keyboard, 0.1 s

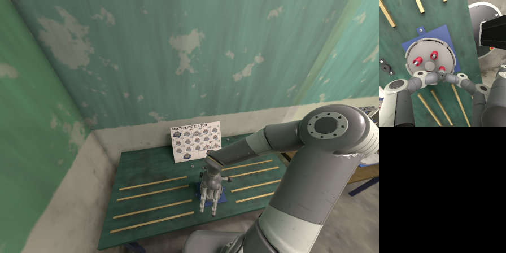R 116 769 365, 0 100 0, -21 0 -98, 13, tips 0 -22 158, 30 125 157, 0 14 160, -30 125 157. Base. Camera 864, 0 63 78, 100 0 0

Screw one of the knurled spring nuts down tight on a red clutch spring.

> w1 e11 x13 thumb 0 7 -5 index 0 -3 3 middle 0 -11 -7 ring 0 -3 3
